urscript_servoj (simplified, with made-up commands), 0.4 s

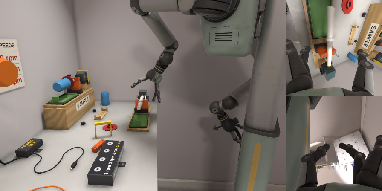R joints -42 15 -28 100 33 -94 86, -41 -223 717, -61 -17 -78, 10 -99 14, 25, tips 0 -22 145, 23 102 129, 0 21 146, -23 101 131. L joints 100 -12 -127 106 -77 -19 58, 470 22 984, 47 25 -85, 74 41 53, 126, tips 0 74 145, 23 -102 130, 0 -73 147, -23 -102 129. Torso joints 875. Base. Camera -83 851 1241, 54 -80 -27, -83 -56 -1
right: servoj([-0.7385, 0.2616, -0.4916, 1.7436, 0.5760, -1.6470, 1.5092])
right: rq_move(205)
right: set_thumb([0.000, -0.022, 0.145])
right: set_index([0.023, 0.102, 0.129])
right: set_middle([0.000, 0.021, 0.146])
right: set_ring([-0.023, 0.101, 0.131])
left: servoj([1.7508, -0.2037, -2.2145, 1.8479, -1.3367, -0.3340, 1.0116])
left: rq_move(0)
left: set_thumb([0.000, 0.074, 0.145])
left: set_index([0.023, -0.102, 0.130])
left: set_middle([0.000, -0.073, 0.147])
left: set_ring([-0.023, -0.102, 0.129])
set_torso([0.875])
set_base([0.000, 0.000, 0.0000])

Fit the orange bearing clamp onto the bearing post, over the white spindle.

right: servoj([-0.7373, 0.2625, -0.4943, 1.7436, 0.5766, -1.6482, 1.5115])
right: set_index([0.023, 0.102, 0.130])
right: set_ring([-0.023, 0.103, 0.128])
left: servoj([1.8245, -0.0388, -2.2380, 2.0176, -1.2636, -0.3605, 0.7235])
left: rq_move(52)
left: set_thumb([0.000, 0.059, 0.145])
left: set_index([0.023, -0.103, 0.129])
left: set_middle([0.000, -0.057, 0.146])
left: set_ring([-0.023, -0.103, 0.129])
set_base([0.000, 0.000, -0.0004])
